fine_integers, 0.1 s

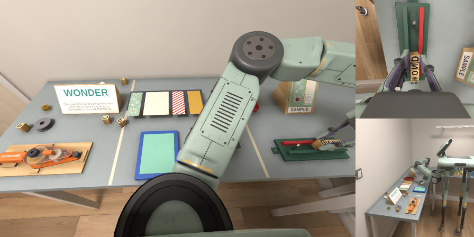R 425 -493 60, 9 13 -99, 100 -2 9, 24. Base. Head -3 52. Camera 231 -4 460, 61 -3 -79, -5 -100 0
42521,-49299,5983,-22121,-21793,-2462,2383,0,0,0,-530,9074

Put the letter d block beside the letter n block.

42515,-49399,5583,-22120,-21784,-2454,2021,2,-3,-1,-555,9053
